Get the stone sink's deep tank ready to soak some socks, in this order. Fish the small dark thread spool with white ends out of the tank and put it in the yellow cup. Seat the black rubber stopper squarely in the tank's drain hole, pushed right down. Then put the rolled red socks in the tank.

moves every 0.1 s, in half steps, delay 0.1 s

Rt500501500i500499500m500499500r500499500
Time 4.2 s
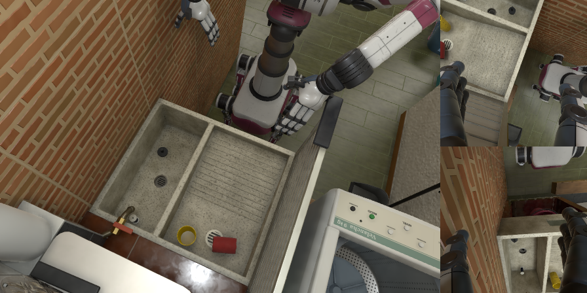C566 R484704453500600500592500460126t500425645i523574647m500574647r477574647e520593500 L555690367456590508513498599126t500576645i523426647m500426647r477426647e639618412

R499500498500502500500t500509500i500491500m500491500r500491500 L502500513
R498502493500504500500t500512500i500488500m500488500r500488500 L507502535501500502500
R494504486498508501500t500511499i500489499m500489499r500489499 L510502553501500504500
R492506477498512501500t500508499i500490499m500490499r500490499 L511502562500500506500
R489508468498518501500t500507500i500489500m500489500r500489500 L513504564500500506500
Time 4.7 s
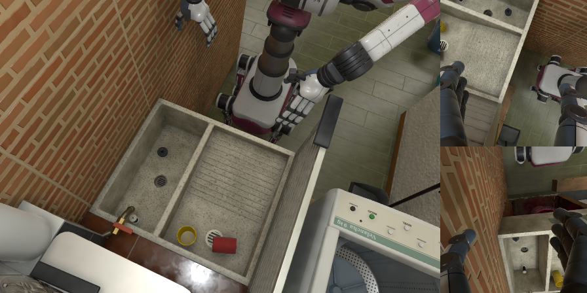C566 R483705451499600499590500456106t500437645i523560647m500560647r477560647e520593499 L556690375455589508513498599126t500576645i523426647m500426647r477426647e643615415

R486510463498520501500t500506500i500488500m500488500r500488500 L513504564503500505500
R483510458495522503500t500507500i500488500m500488500r500488500 L516510561502500507500
R483510458495524503500t500507500i500488500m500488500r500488500 L521518556504500509500
R483510458495524503500t500508499i500488500m500488500r500488500 L528530546504502514500
R486510456497524503500t500509499i500488500m500488500r500488500 L533542530503502518500
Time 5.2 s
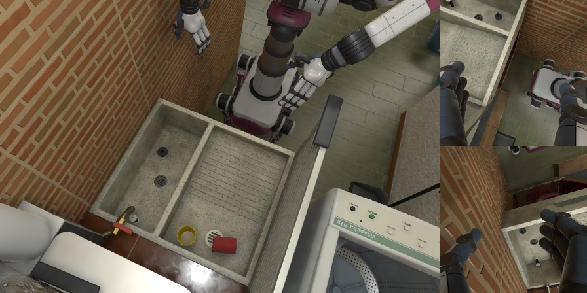C566 R479707441498600497580500439080t500445645i523543647m500543647r477543647e519596490 L560693391448585509513497599126t500576645i523426647m500426647r477426647e653612421

R486510461497522503500t500510500i500488500m500488500r500488500 L537552517505500520500
R487510465497518503500t500511500i500495500m500495500r500495500e509516467 L538556507505500518500
R491506474497514503500t500511500i500495500m500495500r500495500e509514476 L534550504503500518500
R492504483498510501500t500511500e506508485 L529544500502500515500
R496502491t500512500 L518530501504500509500
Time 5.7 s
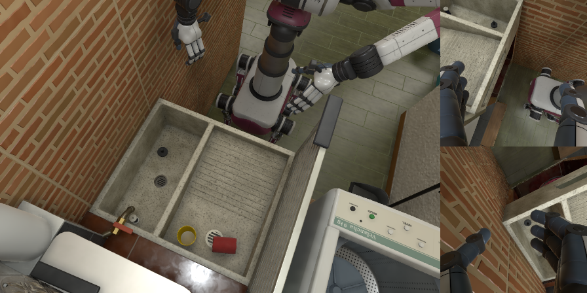C566 R476709432494600495568500427054t500459645i523531647m500531647r477531647e520601481 L569706394435575512514497599126t500576645i523426647m500426647r477426647e670624417

Rt500507499i500495499m500495499r500495499 L508514500
Rt500503500i500499500m500499500r500499500 L502502501500500500500
Rt500505499i500497500m500497500r500497500 L500500500
Rt500513497i500495499m500495499r500495499
R500500500t500503500i500499500m500499500r500499500
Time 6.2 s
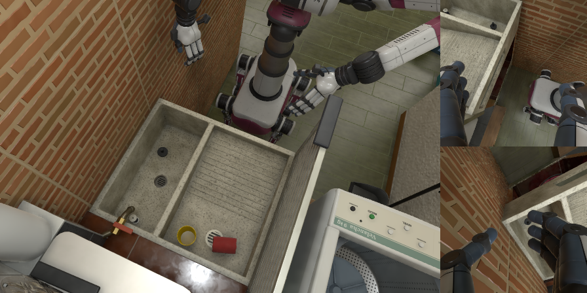C566 R475710431495600495568500426042t500468645i523528646m500528646r477528646e520601480 L571709394432573512514496599126t500576645i523426647m500426647r477426647e674629416

R497502497499502502500t500498501i500503500m500503500r500503500
R495504490499506502500
R493508479498512501500t500497501e489508487
R489514468496518501500e480512482
R484520456496524501500e479520473
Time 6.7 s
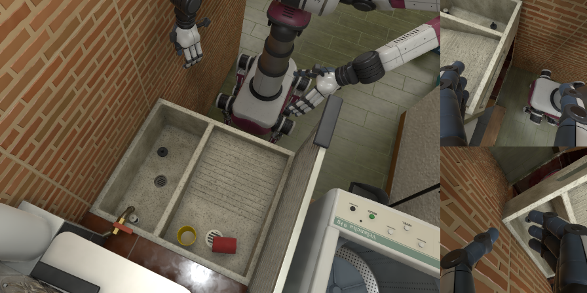C566 R474711428493600494563500422041t500470645i523529646m500529646r477529646e520602478 L571709394432573512514496599126t500576645i523426647m500426647r477426647e674629416

R481524449494532500500e479526465
R480528438491538502500e476532462
R478534431489542501500e470538458
R478542425488546499500e468546453
R478548419486552498500e464552450
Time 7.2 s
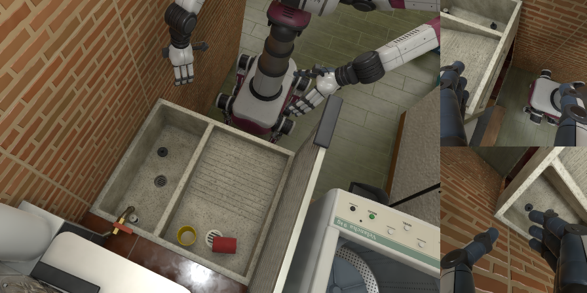C566 R469718413490599490535494406042t500470645i523529646m500529646r477529646e513610469 L571709394433573512514496599126t500576645i523426647m500426647r477426647e674629416

R477556414484556497500e462560450
R477562412482560497500e462566450
R479566413481564494500e464574450
R479572413477566491500e463580454
R483578416476568489500e464586458
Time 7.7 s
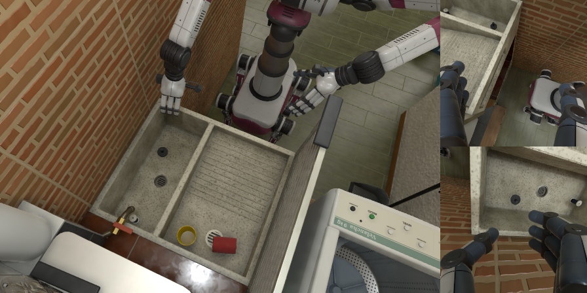C566 R463734390487598483482481404042t500470645i523529646m500529646r477529646e504626455 L571709394433573512514496599126t500576645i523426647m500426647r477426647e674629416

R482580420475570486500e467590463
R484580427473572484500e470592468
R483582435474572482500e470594475
R484582441474570482500e474594480
R483580449474570480500e475594486
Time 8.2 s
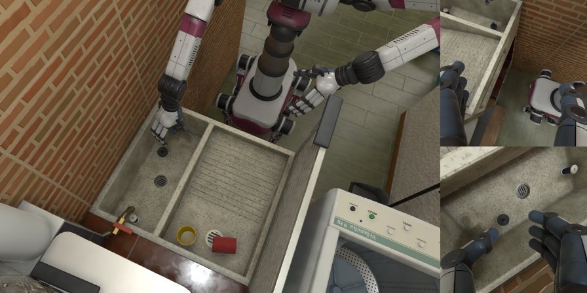C566 R459755370486595471426471440042t500470645i523529646m500529646r477529646e496651446 L571709394433573512514496599126t500576645i523426647m500426647r477426647e674629416

R485578458474568480500e477592491
R485574466474564480500e485586496 Le500500500
R485568473476560481500e490584497
R485562479478556481500e493576504
R485556485480550482500e490570507
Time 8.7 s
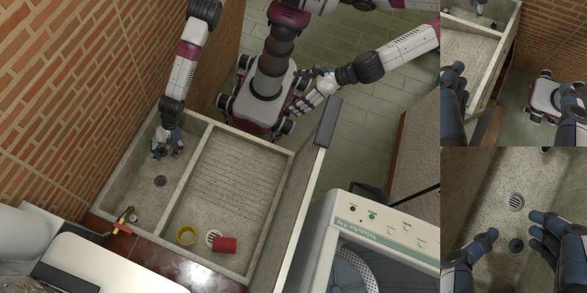C566 R455772361483591462403479492042t500470645i523529646m500529646r477529646e491675444 L571709394432573512514496599126t500576645i523426647m500426647r477426647e674629416

R486548490482544482500
R489542495484538485500
R490536497487532488500
R492526498488524490500
R494518498491516493500
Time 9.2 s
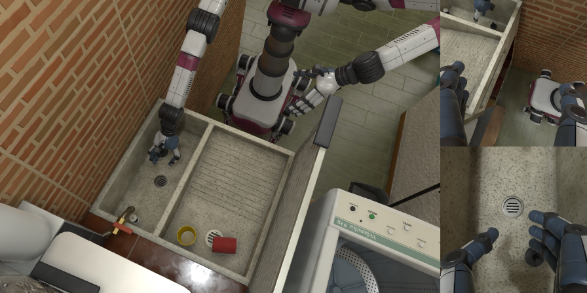C566 R452785359481588456406496534042t500470645i523529646m500529646r477529646e490691446 L571709394433573512514496599126t500576645i523426647m500426647r477426647e674629416

R496512501495510496500
hold
R500502500500502500500
hold
hold
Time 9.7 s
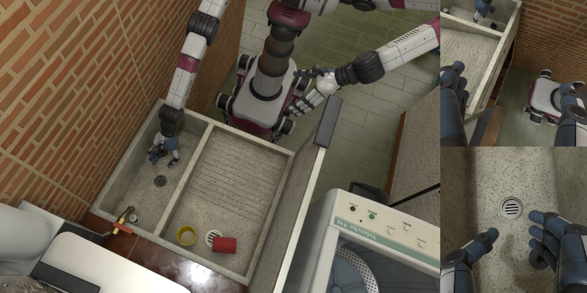C566 R451787359480587454408500540042t500470645i523529646m500529646r477529646e490694446 L571709394433573512514496599126t500576645i523426647m500426647r477426647e674629416

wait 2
R500498500 Le506508500
L500498500
Re492492500 Le505510504
Re490490497 Le504510507
Re493488494 Le504514509
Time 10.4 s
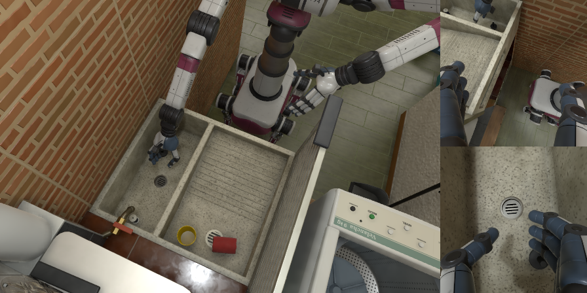C566 R451787359480587454408500540042t500470645i523529646m500529646r477529646e490693446 L571709394432573512514496599126t500576645i523426647m500426647r477426647e675630416

Re498488493 Le504514509
R501496498e498488493 Le504516509
Re498488493 L500498500e505518510
R500498500e498488493 Le505520512
Re496486493 L500498500e507524512
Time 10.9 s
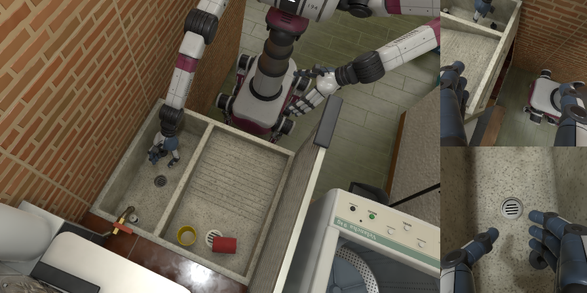C566 R451787359480587454408500540042t500470645i523529646m500529646r477529646e489690444 L571709394433573512514496599126t500576645i523426647m500426647r477426647e676634419

R500498500e496486493 Le507526512
Re496486493 Le507528512
Re498488493 L500498500e507530512
R500498500e498488493 Le507532512
Re498488493 L500498500e507534510
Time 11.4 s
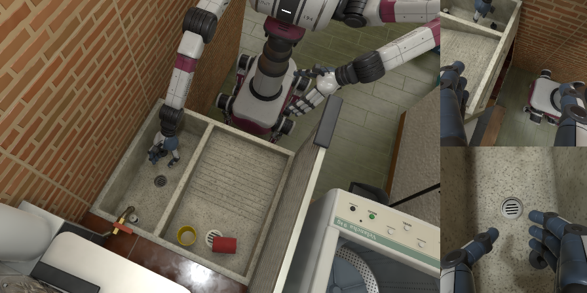C566 R451787359480587454408500540042t500470645i523529646m500529646r477529646e488687443 L571708394433573512514496599126t500576645i523426647m500426647r477426647e677641422

Re498488493 Le509538507
Re498488493 L499498502e515552498
R498498499e496490493 Le526580481
Re496490493 Le530596467
R501498498e498490493 Le523596465
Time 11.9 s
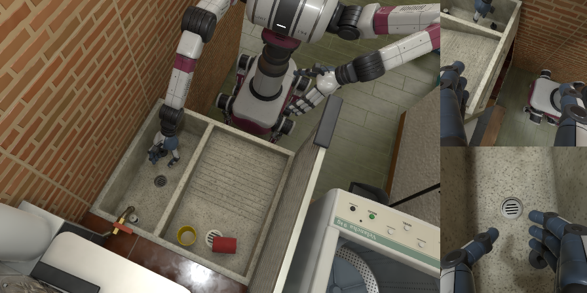C566 R451787359480586454408500540042t500470645i523529646m500529646r477529646e487684440 L571708395433573512514496599126t500576645i523426647m500426647r477426647e681654422

Re498490493 Le516590465
Re498492493 Le511586463
Re497492495 Le504578464
Re497494495 Le501570467
R500500500e497496495 Le497568466
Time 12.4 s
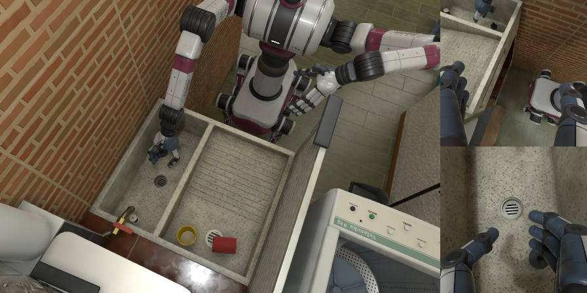C566 R451786359480586454408500540042t500470645i523529646m500529646r477529646e486682439 L571708394433573512514497599126t500576645i523426647m500426647r477426647e685677413

R500502500e497496495 L498502499e493566465
Re497498497 Le492560464
R498500499e499500498 Le492550469
Re500500500 Le491540473
R500502500e499502498 L500502500e492534477
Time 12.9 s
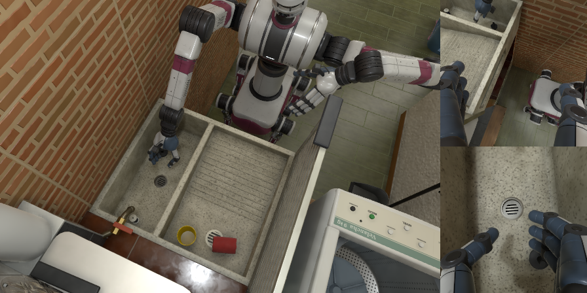C566 R451787358480586454408500540042t500470645i523529646m500529646r477529646e486681438 L571708394433573512514497599126t500576645i523426647m500426647r477426647e683693404

R500506500e499504498 Le492530479
R500508500e499504498 L499504498e493526481
Re500502500 Le494518486
hold
R500504500 L498504499
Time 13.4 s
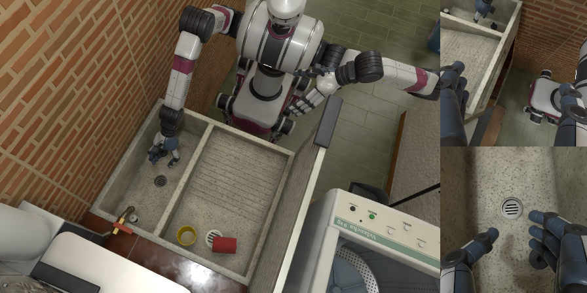C566 R451787359480586454408500540042t500470645i523529646m500529646r477529646e486681438 L571708394432573512514497599126t500576645i523426647m500426647r477426647e681700399

R500504500
hold
L501502498
hold
hold
R491504481496502501500
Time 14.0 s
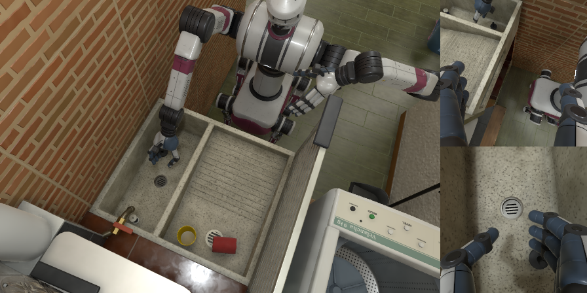C566 R451787359480587454408500540042t500470645i523529646m500529646r477529646e486681438 L571709394433573512514496599126t500576645i523426647m500426647r477426647e681700399

R479506458491504502500
R468510437487508501500
R463510425485510502500
R461510418482510503500
R460510416480510505500
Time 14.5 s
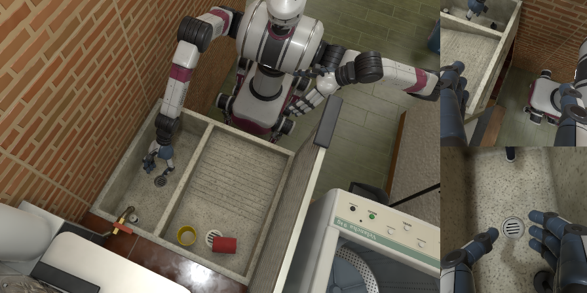C566 R445788347477583449410502544042t500470645i523529646m500529646r477529646e484689432 L571709394433573512514496599126t500576645i523426647m500426647r477426647e681700399

R458510413480510505500
R460510414480510505500
R461510418480510503500
R463510425482508503500
R470508439484506504500
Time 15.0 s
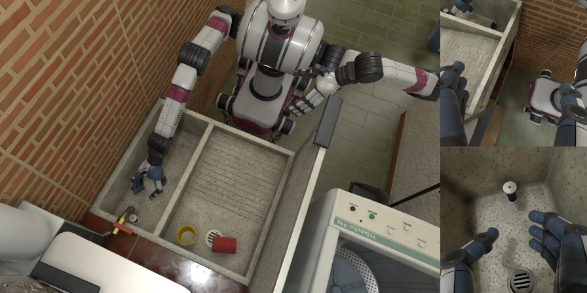C566 R435790324469573438415508551042t500470645i523529646m500529646r477529646e483709423 L571709394432573512514496599126t500576645i523426647m500426647r477426647e681700399

R480506455489504503500
R491502474493504502500
hold
hold
hold
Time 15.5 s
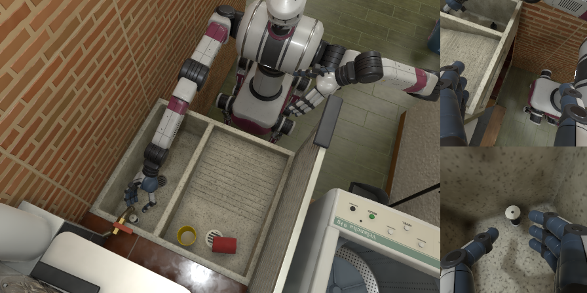C566 R430791314466567434417510554042t500470645i523529646m500529646r477529646e482724420 L571709394433573512514496599126t500576645i523426647m500426647r477426647e681700399

hold
hold
R500498500 L499498502e496508493
R500494500 Le496512491
R500496500e495478494 L500498500e494520486
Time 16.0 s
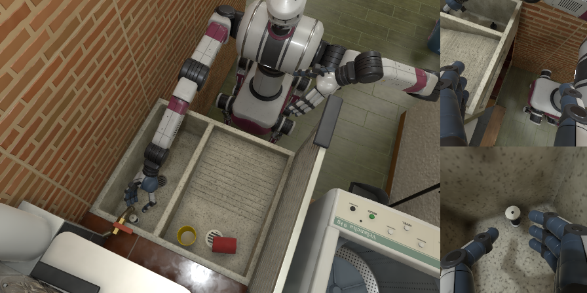C566 R430791315466567434417510554042t500470645i523529646m500529646r477529646e482723420 L571709395433573512514496599126t500576645i523426647m500426647r477426647e681701398

R498494499e496474493 Le490528478
Re496474491 Le484538468
R501498498e499476489 Le479540465
R501498498e498482491 L500500500e479538465
R500498500e500488494 Le480534469
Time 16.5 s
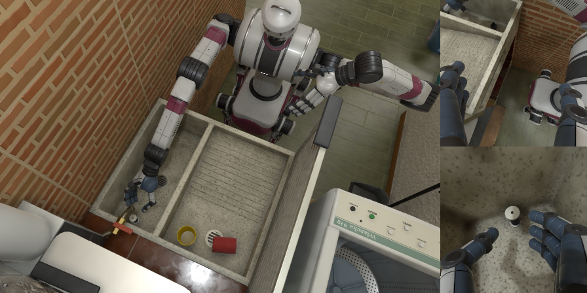C566 R430791315466567434417510554042t500470645i523529646m500529646r477529646e481718417 L571709394433573512514496599126t500576645i523426647m500426647r477426647e677709392

R500500500e499494496 L500500500e484526475
R500504500e499498498 Le490518485
Re498500499
R499502502
R500498500
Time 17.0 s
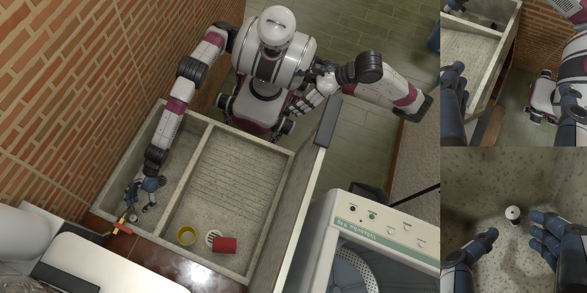C566 R430792314466567434417510554042t500470645i523529646m500529646r477529646e481716416 L571709394432573512514496599126t500576645i523426647m500426647r477426647e674714386

hold
hold
R493514488t500501500i500499500m500499500r500499500
R486524477t500504499
R480538467t500501500i500501500m500501500r500501500
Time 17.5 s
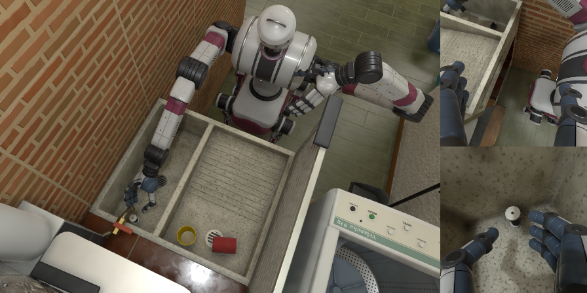C566 R429792314466567434416510554041t500470645i523529646m500529646r477529646e481718416 L571709394432573512514496599126t500576645i523426647m500426647r477426647e674714386

R481540465i500499500m500499500r500499500
R484532470
R488524478t500499500
R491514487
R497506495
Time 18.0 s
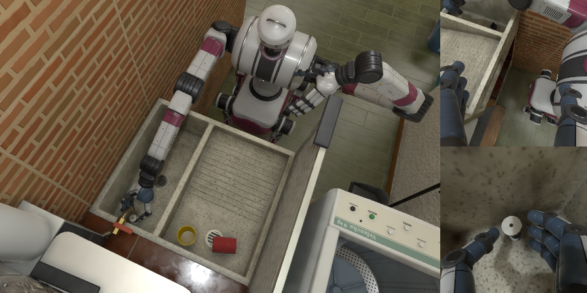C566 R425800306466567434417510554039t500471645i523528646m500528646r477528646e478736412 L571709394433573512514496599126t500576645i523426647m500426647r477426647e674714386

hold
Rt500504500i500497500m500497500r500497500
Rt500512500i500489500m500489500r500489500
Ri500489500m500489500r500489500
Rt500511500i500489500m500489500r500489500
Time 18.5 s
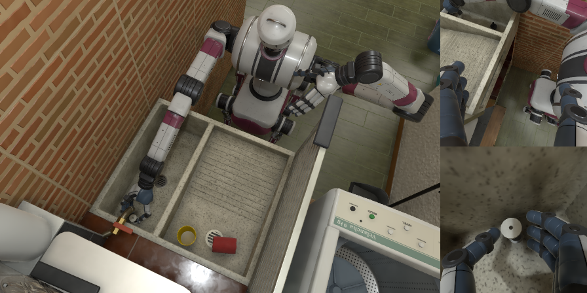C566 R425801305466567434417510554037t500472645i523526646m500526646r477526646e477738412 L571709394433573512514496599126t500576645i523426647m500426647r477426647e674714386

Rt500502499i500501500m500500499r500501500
Rt500506497i500501499m500497498r500501499
Rt500510495i500499498m500494497r500499498
Rm500492498
Rt500510497i500495499m500489497r500496499
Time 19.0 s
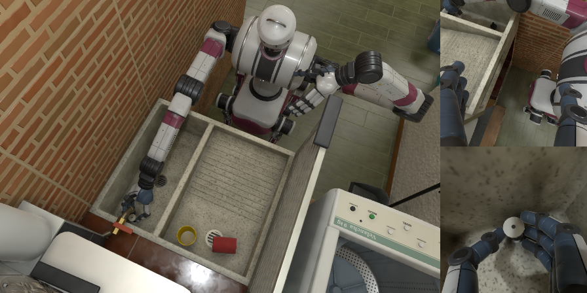C566 R425801305466567434417510554023t500480644i523518646m500522646r477518646e477737412 L571709394433573512514496599126t500576645i523426647m500426647r477426647e674714386

hold
Rt500508498
Rm500488496
Rt500507498i500498500m500488497
Rt500505498i500499500m500490497r500501501
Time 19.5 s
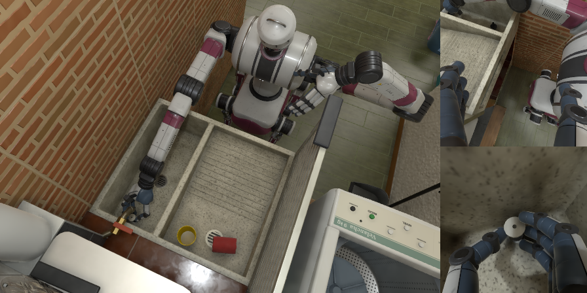C566 R425801305466567434417510554022t500482644i523516645m500522647r477514644e477737412 L571709394433573512514496599126t500576645i523426647m500426647r477426647e674714386

R501498504501498496500
R505490510501496488500
R516474523503490484500t500506498m500490497
R532454540504484485500
R547432547508478488500t500507498m500489497r500499500
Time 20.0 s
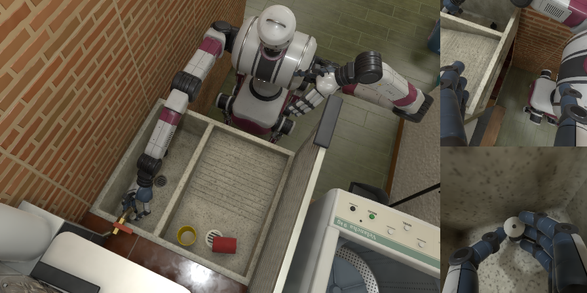C566 R426799308472569434416515551022t500482644i523516645m500522647r477515645e474732414 L571709394433573512514496599126t500576645i523426647m500426647r477426647e674714386

R555420541509476492500t500508498i500498500r500498500
R554412528509474498500t500509497i500497499m500488496r500498499
R552408515508474502500t500510497r500498499
R549402502505474506500i500496499m500487496
R548402491504474507500
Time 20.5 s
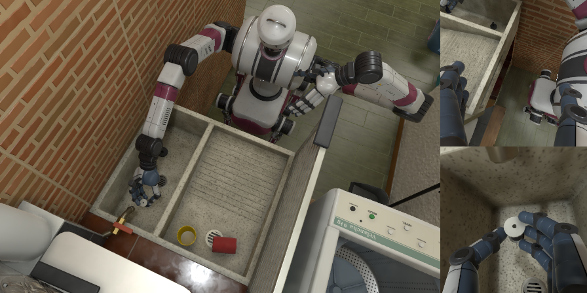C566 R440778316489574434407516534021t500482644i523515645m500521647r477513645e472708425 L571709394433573512514496599126t500576645i523426647m500426647r477426647e674714386

R547404480504474509500
R548408470503474511500t500510497i500500501m500485496r500498500
R550416458500474515500
R553426447497472518500
R554452443491472518500t500511496m500484495r500497499
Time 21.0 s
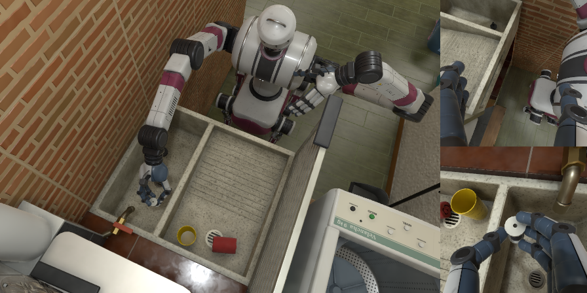C566 R453754311497575434401506512021t500483644i523512645m500522647r477513645e478704425 L571709394433573512514496599126t500576645i523426647m500426647r477426647e674714386

R552486442484476520500
R547514451478484519500
R539530465473492515500
R528530483474498509500
R516520494478502504500i500499500m500483494r500498500
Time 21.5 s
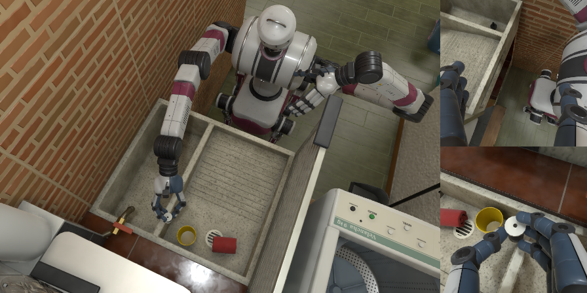C566 R465750298498567425401491494021t500483645i523513645m500522648r477512645e484708419 L571709394433573512514496599126t500576645i523426647m500426647r477426647e674714386

R507510498487504502500
R502504501494502500500
hold
hold
hold
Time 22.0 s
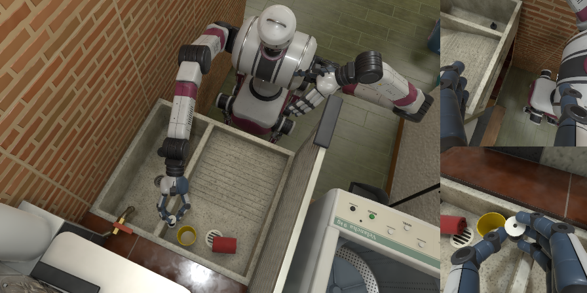C566 R468753296495556417401487497020t500483645i523512645m500522647r477511645e484705422 L571709394433573512514496599126t500576645i523426647m500426647r477426647e674714386

R520502483
R539504465
R556510452
R558514450
R546528463
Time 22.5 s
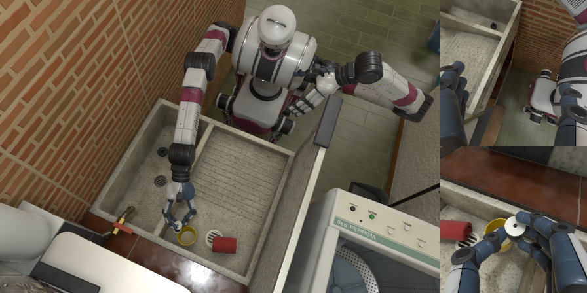C566 R475754290495556417401487497020t500483645i523512645m500522647r477511645e490711416 L571709394433573512514496599126t500576645i523426647m500426647r477426647e674714386

R526542481
R509548492
R503544497t500508497i500501500m500487495
R500526500t500503499i500501500m500495499r500499500
Rt500499500m500501500r500501500
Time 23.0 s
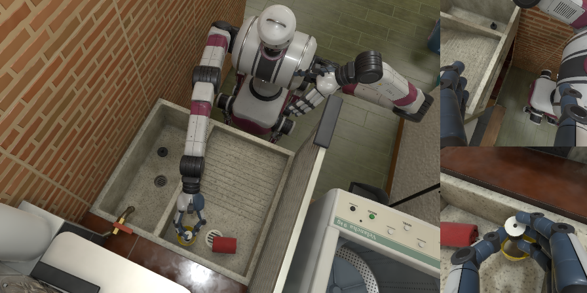C566 R481764285495556417401487497021t500483645i523512645m500522647r477511645e494720411 L571709394433573512514496599126t500576645i523426647m500426647r477426647e674714386

Rt500498500i500502500m500502500r500502500
R500500500t500497500i500504500m500503500r500504500
Rt500496500i500505500m500504500r500505500
Rt500492500i500511501m500506499r500511501
R500500500t500492500m500502499r500510501
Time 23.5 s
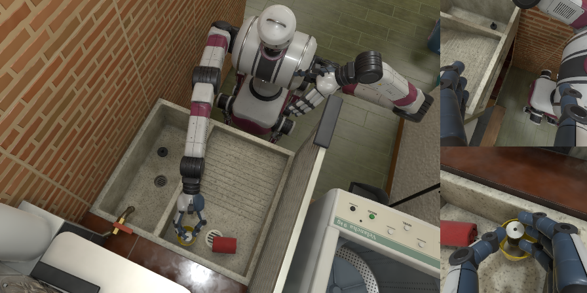C566 R481765285495556417401487497027t500480645i523516645m500525648r477514645e494720411 L571709394433573512514496599126t500576645i523426647m500426647r477426647e674714386

Ri500507501m500499499r500508501
Rr500505501
Ri500502500
hold
Ri500501500
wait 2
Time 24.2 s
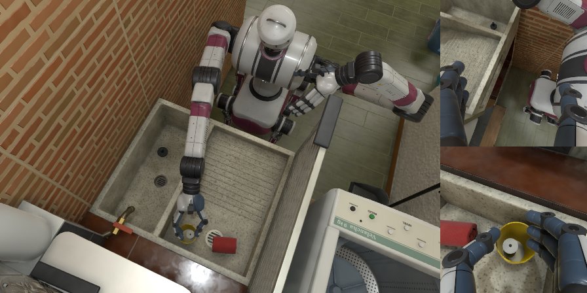C566 R481765285495556417401487497036t500472645i523525646m500526647r477526647e494720411 L571709394433573512514496599126t500576645i523426647m500426647r477426647e674714386

R496492505504496495500t500505500i500495500m500495500r500495500
R488480513508494488500
R469464529515496484500t500501500i500499500m500499500r500499500
R450456542520500481500t500504499i500498499m500498499r500498499
R439460551524508482500t500502500i500499500m500498500r500499500
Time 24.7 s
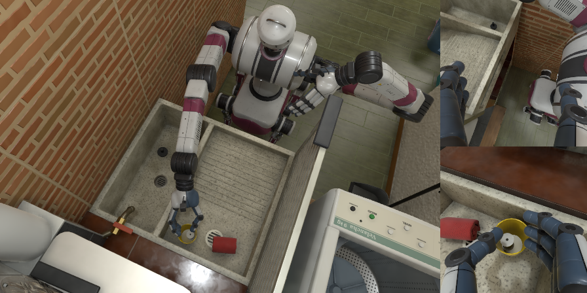C566 R477760289502562422400496494030t500476645i523522646m500523647r477522647e490719413 L571709394433573512514496599126t500576645i523426647m500426647r477426647e674714386

R434472556527516485500t500504499i500498500r500497500
R438486555528522489500t500507498i500496499m500496499r500496499
R441496552527526493500t500500501i500500501m500499500r500500501
R446506551524528496500t500498501m500501500r500501500
R449516548523530498500i500502501
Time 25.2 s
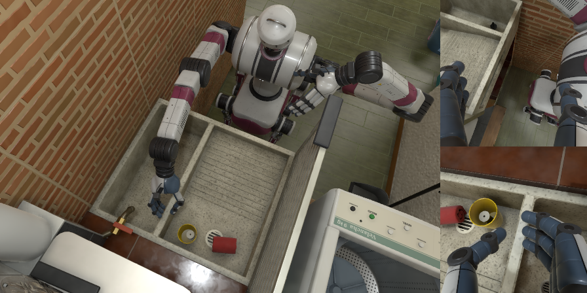C566 R461755303498578438401507512022t500480644i523520646m500520646r477520647e484715416 L571709394433573512514496599126t500576645i523426647m500426647r477426647e674714386

R455524547521530498500r500501500
R460530547521532500500
R461536547518532501500
R463544548516532501500
R465552548516534501500
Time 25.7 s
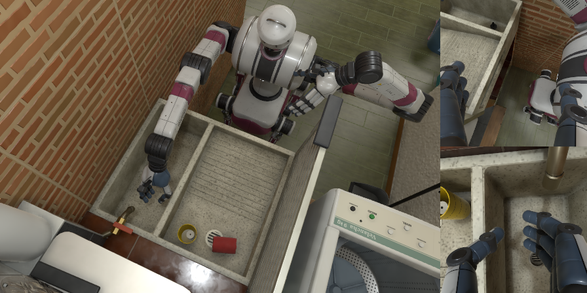C566 R449763316484588455408503540026t500478645i523521647m500521646r477521647e484712417 L571709394433573512514496599126t500576645i523426647m500426647r477426647e674714386

R469560549514534502500
R472570552510534503500
R474574555506534502500
R478576556499532502500
R481574551494524500500
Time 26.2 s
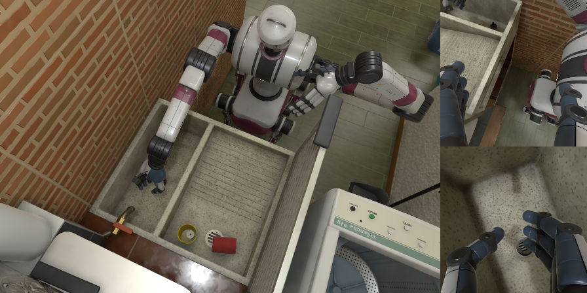C566 R441781330472591469425498566026t500478645i523521647m500521646r477521647e488708418 L571709394433573512514496599126t500576645i523426647m500426647r477426647e674714386

R486556540489516501500
R492536527489508501500
R498518514494502500500
hold
R500502500500500500500
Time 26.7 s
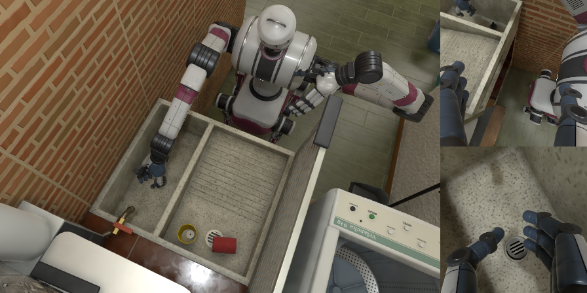C566 R438791338468588466432504573026t500478645i523521647m500521646r477521647e491704420 L571709394433573512514496599126t500576645i523426647m500426647r477426647e674714386

hold
hold
R500502500 L500502500
R500504500e491502502 L499504498e503498503
R500504500e491502502 Le509494507
R500502500e495504503 Le511486513
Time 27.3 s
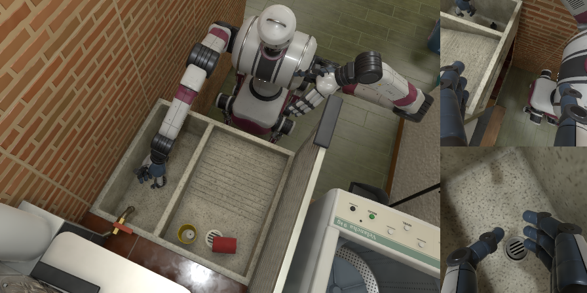C566 R438792338468588466432503573026t500478645i523521647m500521646r477521647e490704420 L571709394433573512514496599126t500576645i523426647m500426647r477426647e674714386

Re496508501 Le515480519
R500506500e495510503 L501504498e517476521
Re496514505 Le518474524
Re496514507 Le518472526
Re497516510 Le516470525
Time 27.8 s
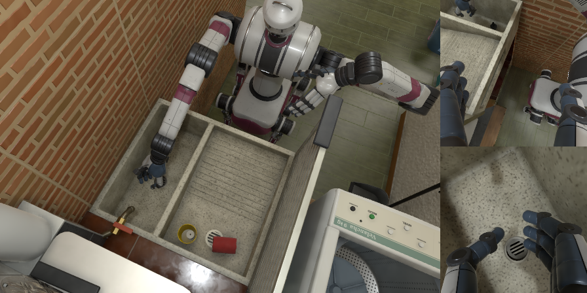C566 R438792338468588466432503573026t500478645i523521647m500521646r477521647e489705421 L571709394432573512514496599126t500576645i523426647m500426647r477426647e678708391

R500504500e497518510 L500502500e514472523
R500498500e499516512 L500500500e513472520
R501498502e497514510 L501498502e510478517
R500496500e498508508 Le507484512
Re499506504 L501500498
